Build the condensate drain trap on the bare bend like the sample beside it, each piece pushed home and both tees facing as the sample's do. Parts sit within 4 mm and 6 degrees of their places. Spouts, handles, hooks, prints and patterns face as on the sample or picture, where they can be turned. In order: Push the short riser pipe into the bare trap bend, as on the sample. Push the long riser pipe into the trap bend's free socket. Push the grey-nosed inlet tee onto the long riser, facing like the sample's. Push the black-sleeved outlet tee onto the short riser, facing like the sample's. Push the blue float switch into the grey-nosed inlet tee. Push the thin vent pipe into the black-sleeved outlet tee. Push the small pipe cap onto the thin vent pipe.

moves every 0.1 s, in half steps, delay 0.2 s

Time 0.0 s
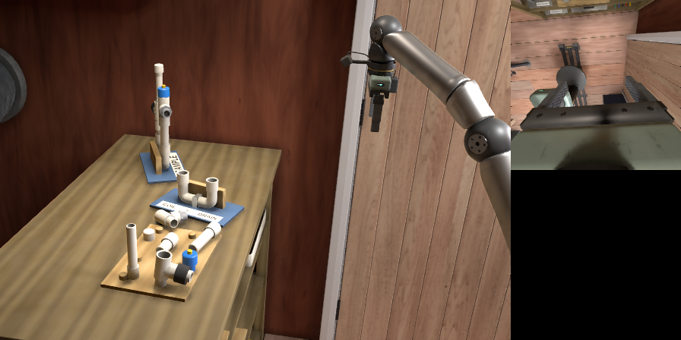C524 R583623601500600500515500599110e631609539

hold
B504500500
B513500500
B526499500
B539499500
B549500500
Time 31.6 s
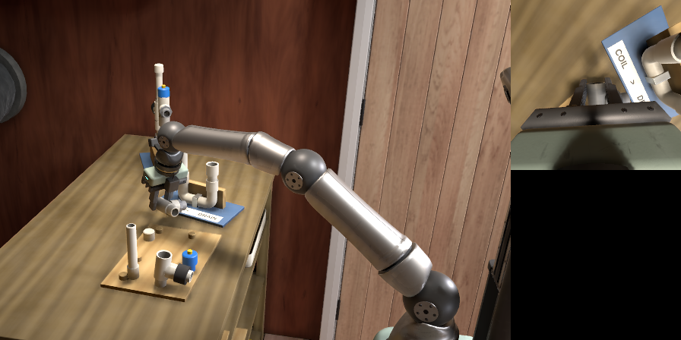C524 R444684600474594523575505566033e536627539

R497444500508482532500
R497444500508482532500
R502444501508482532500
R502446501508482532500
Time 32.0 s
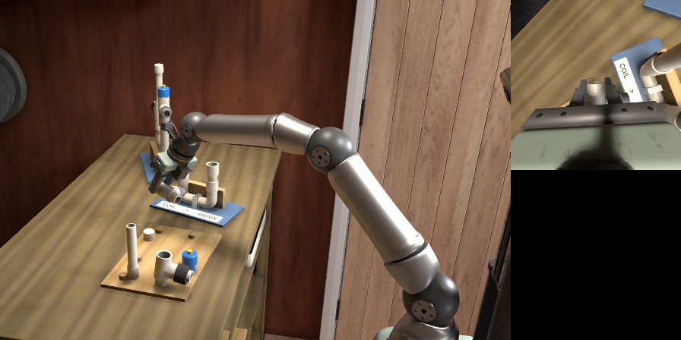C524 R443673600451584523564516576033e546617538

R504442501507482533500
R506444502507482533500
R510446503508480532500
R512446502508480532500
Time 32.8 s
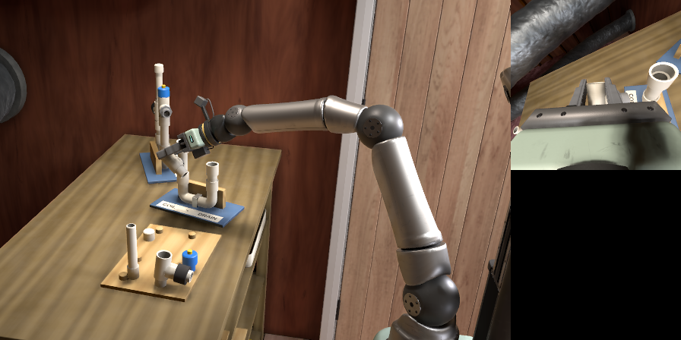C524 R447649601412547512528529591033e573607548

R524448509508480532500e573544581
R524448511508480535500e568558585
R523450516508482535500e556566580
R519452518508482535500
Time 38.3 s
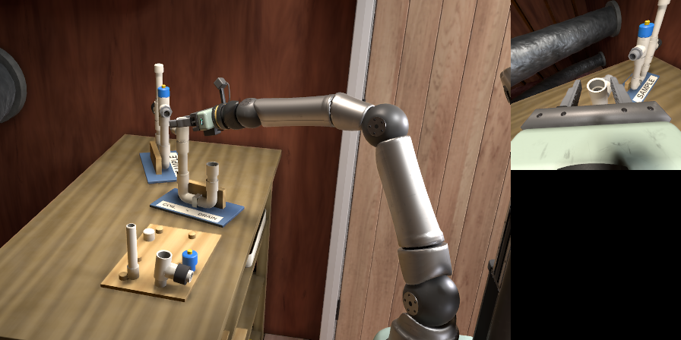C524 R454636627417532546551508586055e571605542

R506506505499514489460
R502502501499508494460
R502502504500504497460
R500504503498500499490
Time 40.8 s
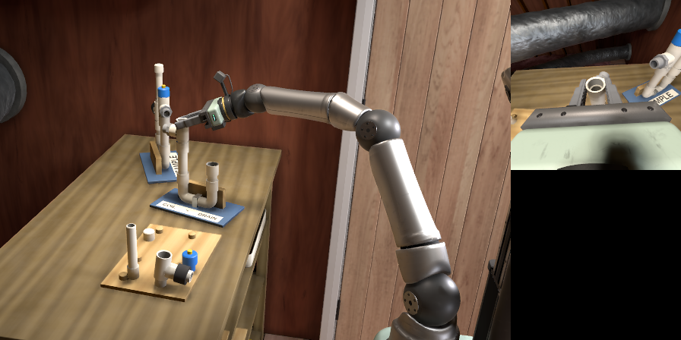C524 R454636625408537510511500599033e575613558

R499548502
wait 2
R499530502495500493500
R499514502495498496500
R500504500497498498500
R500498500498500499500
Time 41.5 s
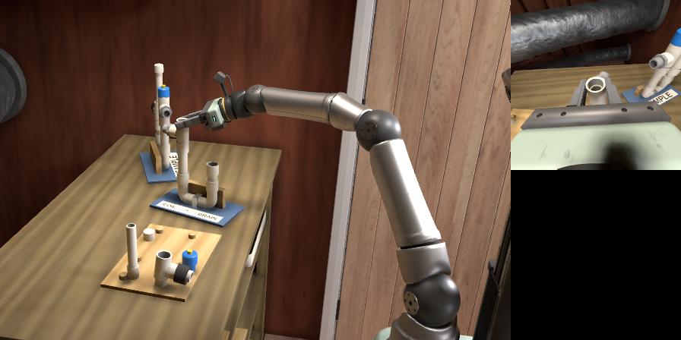C524 R454636625408537510511501599033e575613559

R500496500
hold
hold
R500496500497498500522
hold
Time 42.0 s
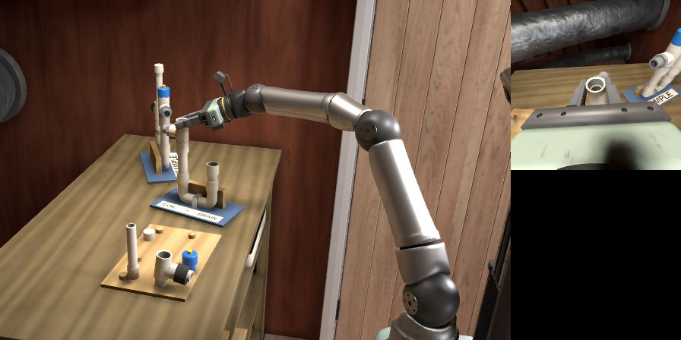C524 R454637625408537510511501599033e575613558

R502502501498500499500
hold
hold
hold
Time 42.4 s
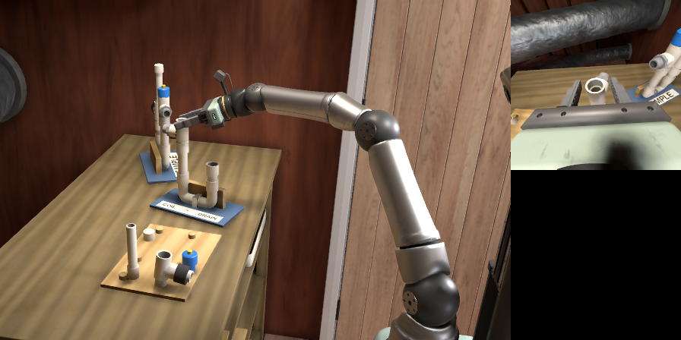C524 R454636625408537510511502599055e575613558

R518494496
R539486490
R555486469
R558496449500502500506
R550506424
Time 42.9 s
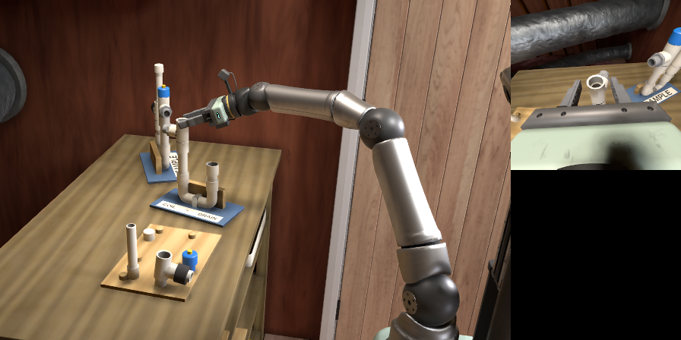C524 R458634624408537510511502599055e579610557

R538520407501502498500
R525530400501504498500
R518536397
R511540399498502499500
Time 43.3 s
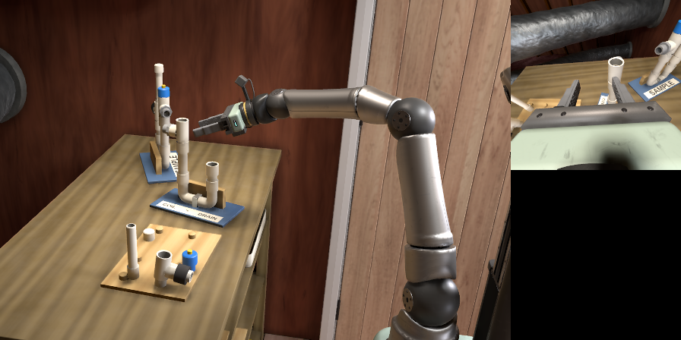C524 R470636606408537512513501599061e592598538

R505540400498504499500
R503540400
R501542399500502500500
R500542400500504500500
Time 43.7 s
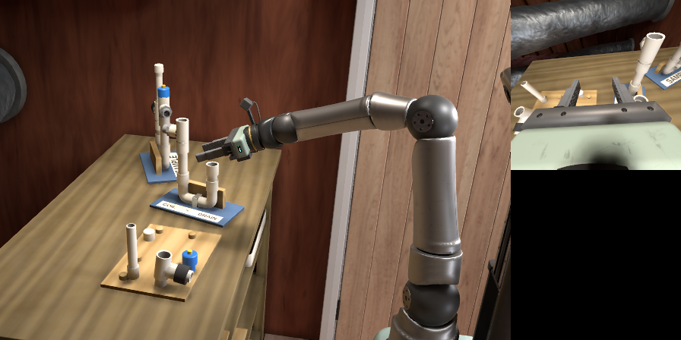C524 R472645583408538515516501599061e594593521

R497542398
R497542401500502500500
R496542402500504500500
R491544401
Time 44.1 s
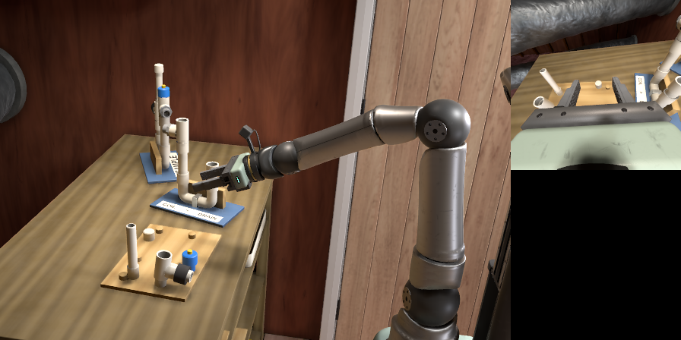C524 R473654560409537517518501598061e595591507

R492544404500502500500
R492538417500504500500e490502467
R492530430e479506440
R490532439500502500500e467514413
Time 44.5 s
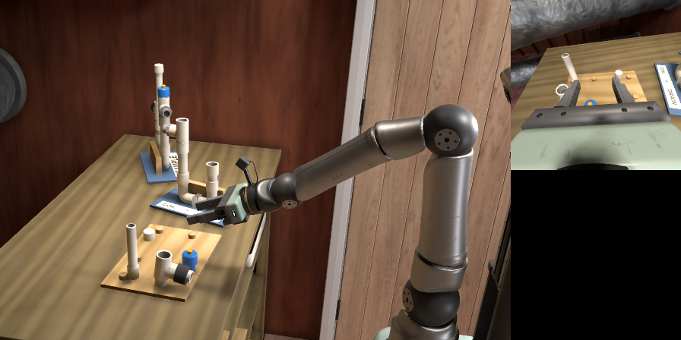C524 R471664539409537519520501598061e594591499

R482538429500502500500e454526390
R475540432e451536385
R476530456e461532421
R484516482498500499500e474518462
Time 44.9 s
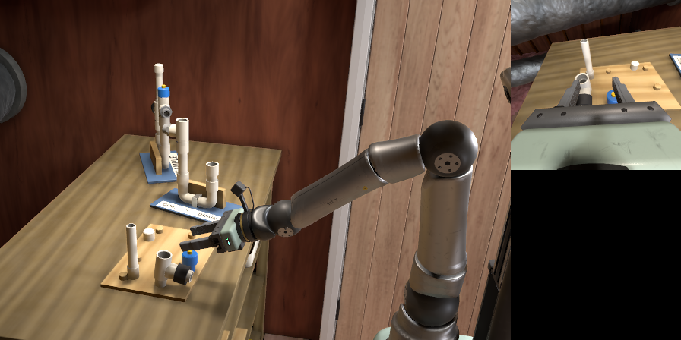C524 R469671526410537521523500597061e588595482

R492506497e487506487
Re497502498
R500500500
hold
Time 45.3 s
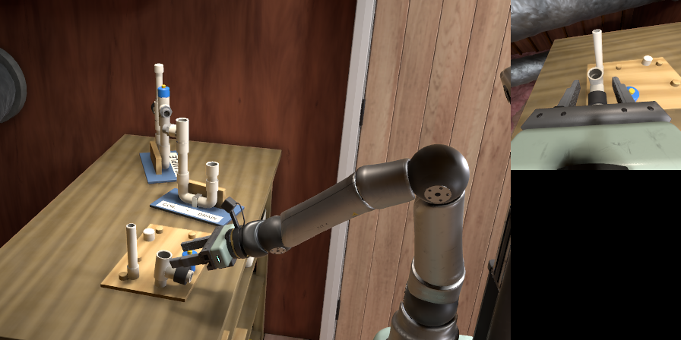C524 R466675520410538521523501597061e581600470

R497500500
R486504504
R474510507e465520477
R464514510502500501500e449530465
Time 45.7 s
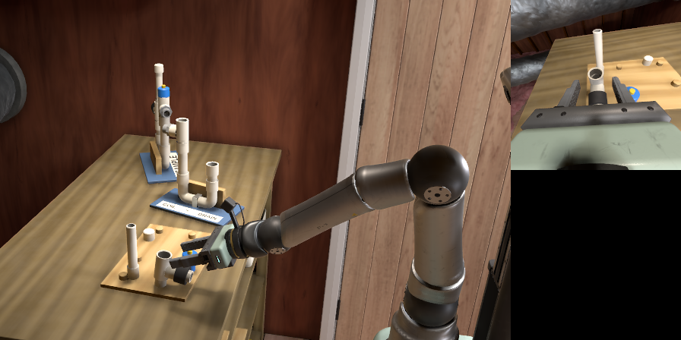C524 R465675520410538521523501597061e580600470

R460518509e444532468
R463516509e451532474
R472512506e463528476
R483508505e476520481
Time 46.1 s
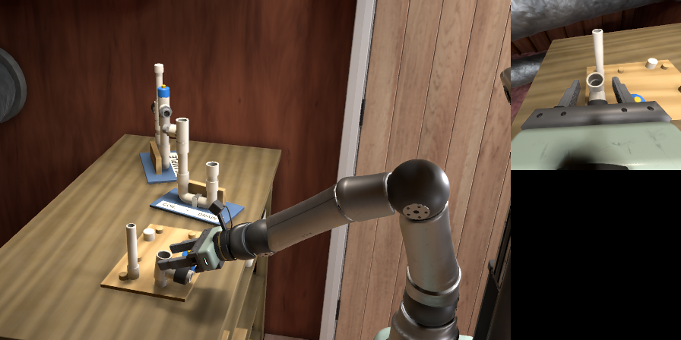C524 R458678522410537521523500597061e571605464

R490504503500500500460e486514486
R496502502500500500460e493512487
R499500502500500500460e494510488
R500500500500500500490
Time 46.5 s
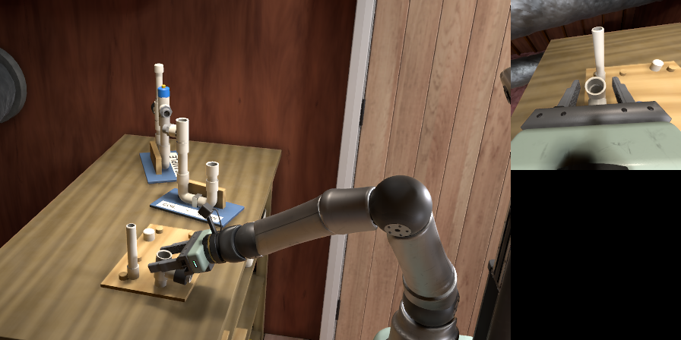C524 R453680523410537521523500597035e564611460

R500500500500502500490
R500500500500500500490
hold
R500500500500500500500
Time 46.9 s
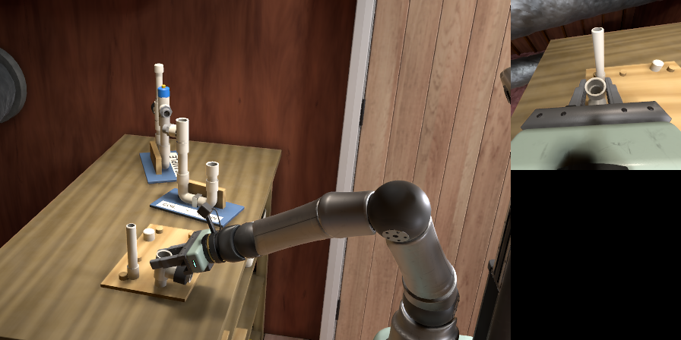C524 R453680523410538522524500597034e564612459

hold
hold
R499496502
R499488502e504500495
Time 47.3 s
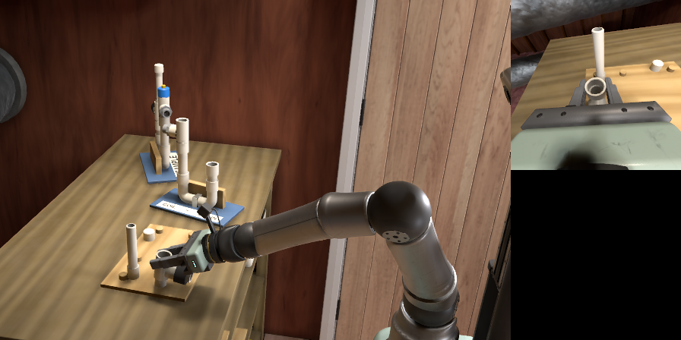C524 R453680523410538522523500597034e564612459

R500474503e512498494
R502462507
R508450535
R514442562
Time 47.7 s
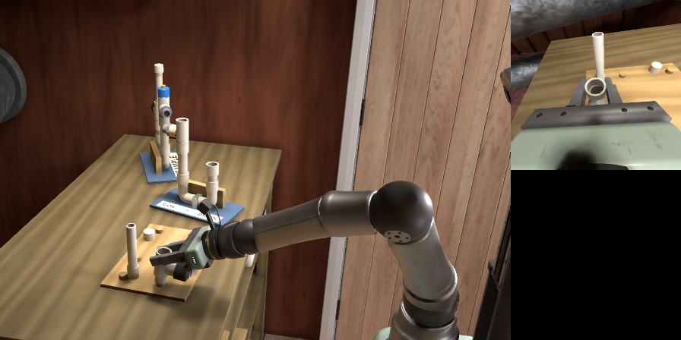C524 R453676523410538522523500597034e567610459

R518446583e525450584
R521450593500502500500e525454591
R524454598500506497500e527462588
R525460597498508496500e528470584
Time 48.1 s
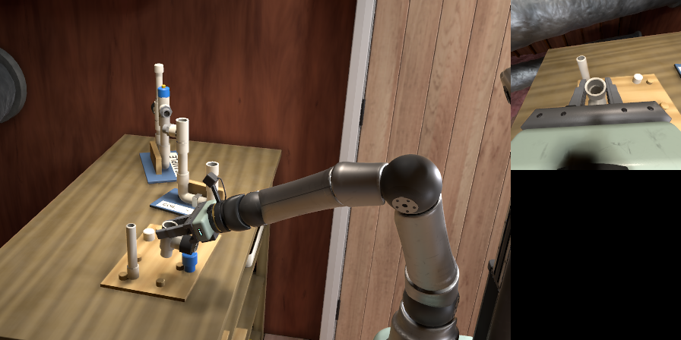C524 R456664538410538522524500597034e572600477

R525462601498508496500
R523462603497508495500
R525464601498508493500
R526464602499510494500e485502529
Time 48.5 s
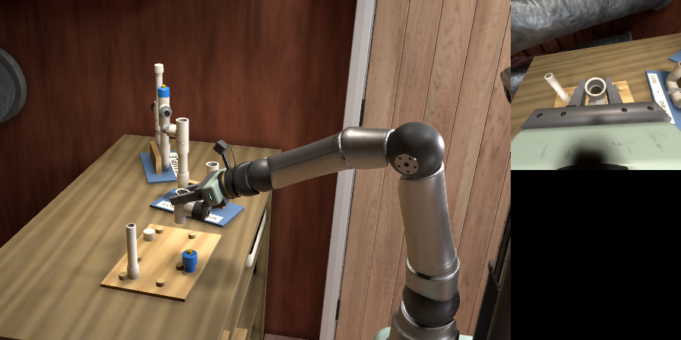C524 R462655561413541526529501596034e577595493

R524466598499510494500e469510516
R525468601498508496500e453516514
R526470602498508496500e447520519
R525472604498510496500e443522527
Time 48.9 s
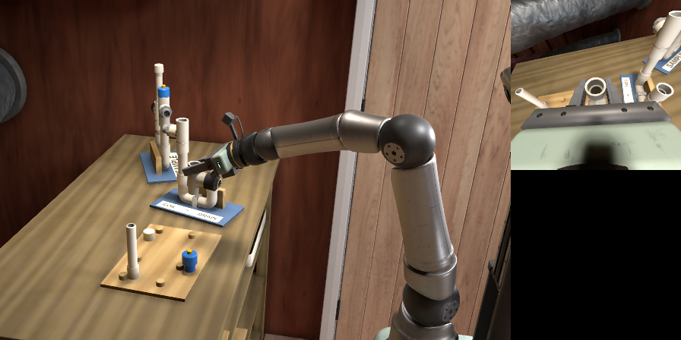C524 R466648580416544531535500594034e573596497

R525476601499510494500e443524537
R524484598499508494500e442528541
R518496573500506497500e430538524
R513508548498504499500e400566500
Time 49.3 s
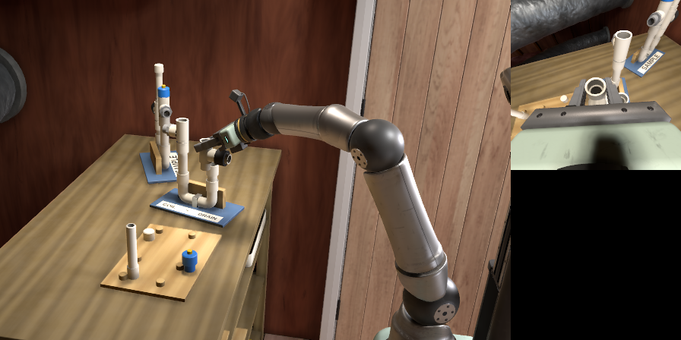C524 R472642604420548536541500591034e561601503

R504508524500502500500e393578490
R500506510e423564490
R499504502e459536493
Re484514498
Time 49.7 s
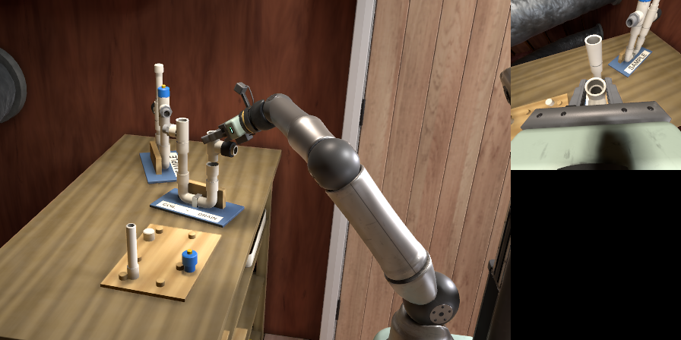C524 R475643616422550538544500590034e537617505

R500500500
hold
hold
R500506500
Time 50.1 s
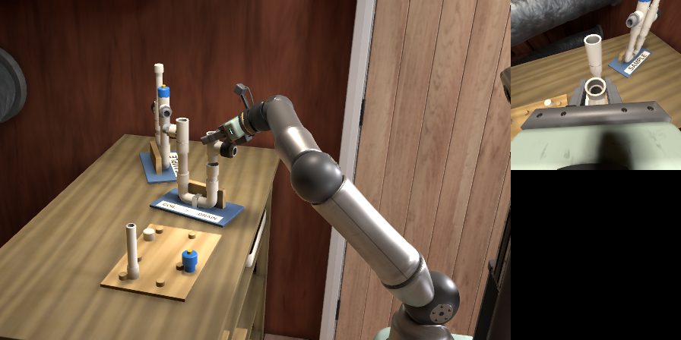C524 R475643616422550538544500590034e535618505

R500512500
R500516500502500501500
R501518498
R501522498
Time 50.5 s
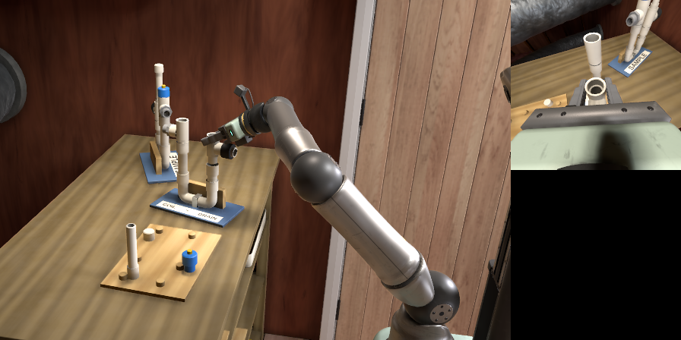C524 R475645616422550538544500590034e535619504

R500524500
R500526500498500499500
R502528501498500496500
R500532500e486514502
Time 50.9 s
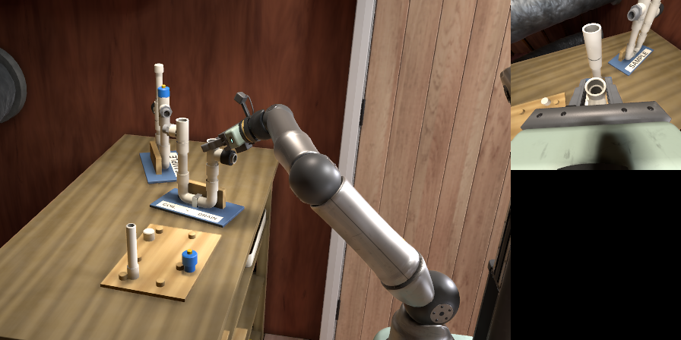C524 R475650616422549538544500590034e534619504

R498538499497500495500e484518500
R500540497e487516500
hold
hold
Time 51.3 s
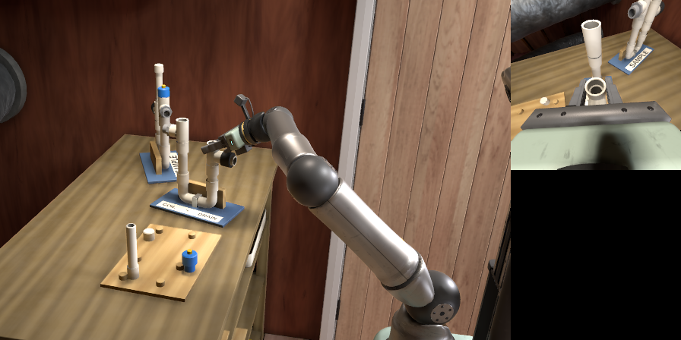C524 R475650616422549539544500590034e533621504

R500528500497500495500
R500514500498500496500
R500504500
R502498501498500499500
R503496500
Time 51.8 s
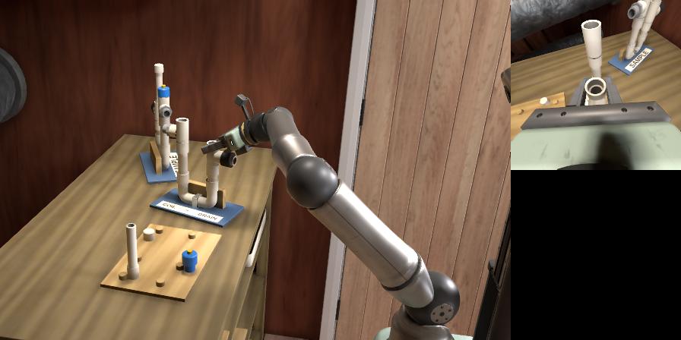C524 R475650616422549539544500590034e533621504

hold
hold
R503496500500500500521
hold
hold
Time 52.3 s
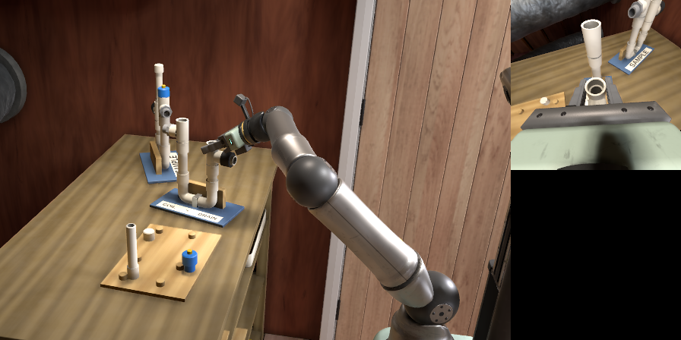C524 R475650616422549538544500590034e533620504

hold
hold
hold
R508494496
R520486488500500500508
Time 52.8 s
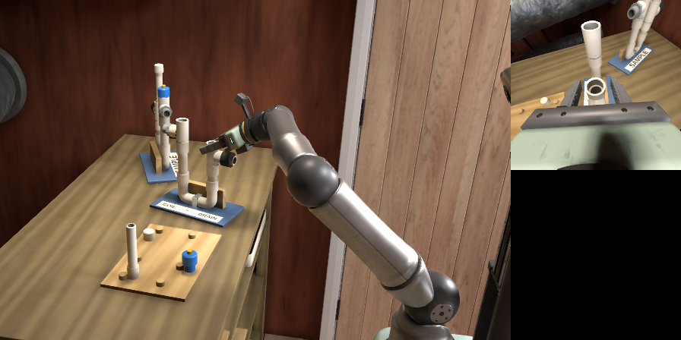C524 R475649616422549538544500590055e534620504

R540476473
R552470457e531474458
R552472441e532476444
R539484434498498499500e530482437
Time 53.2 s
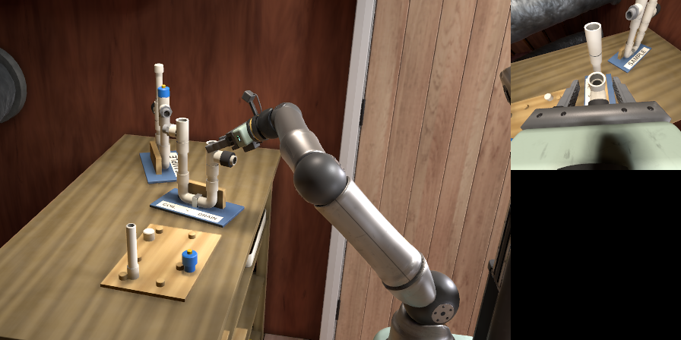C524 R483644610422549538544500590063e539616498

R522492446
R510498465
R502500481
hold
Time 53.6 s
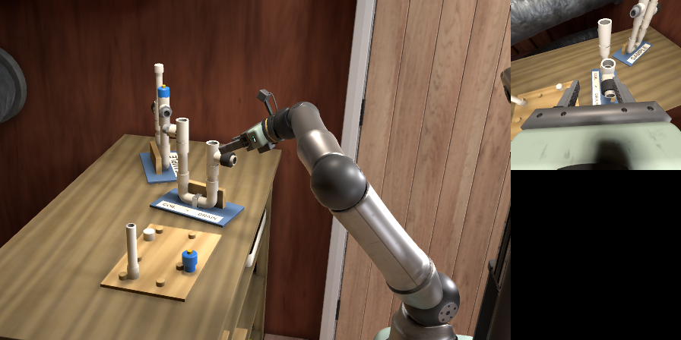C524 R489642599422549538543500590063e544613487

R499502502
hold
hold
R500500497
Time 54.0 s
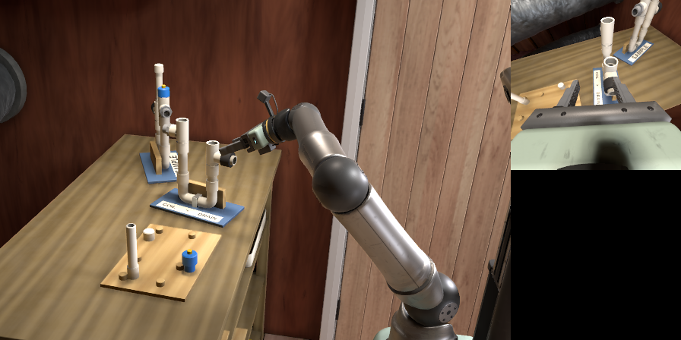C524 R489642598422550538543500590063e544613486

R498498496
R499496492500502500500
R499496489e513494487
R501494486500502500500e520488485
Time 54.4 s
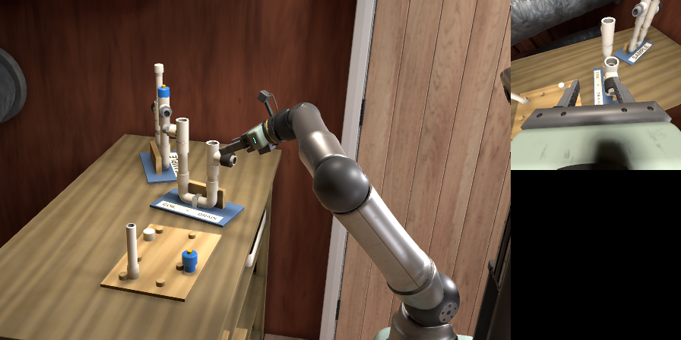C524 R489642598422550538544500590063e544613486

R501492483499504502500e523488480
R499492479499504502500e527486478
R501494476499504502500e531486476
R503492474499504502500e535484475
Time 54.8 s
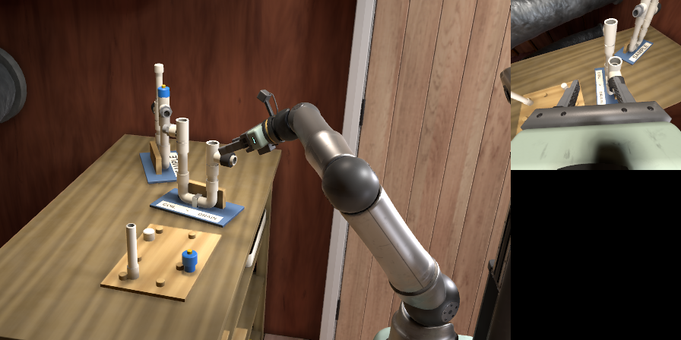C524 R489640593422549539546501589063e549610481

R502492471499506502500e540482475
R504496472499506502500e544480476
R505498471496506502500e549480480
R505498471496506502500e554480484
